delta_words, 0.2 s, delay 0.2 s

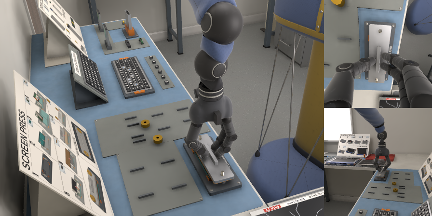R 90 647 718, 1 100 1, 96 -1 29, 14, tips 0 -18 175, 15 18 178, -15 17 177. Camera 703, -4 57 82, 100 7 0

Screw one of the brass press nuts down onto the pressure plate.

R up 5 open 3t500498501i500500500m500500500
